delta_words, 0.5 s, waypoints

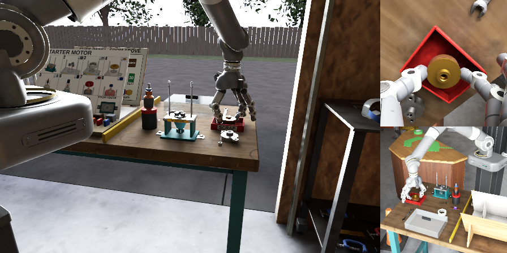R 149 291 921, 0 100 0, 90 0 44, 51, tips 0 -38 176, 30 94 176, 0 36 178, -30 95 176. Base. Camera 329, 0 34 94, 100 -1 0

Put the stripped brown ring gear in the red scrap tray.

R down 8 tipaway 0 close 14t500502499i500500500m500496499r500500500 B500500500
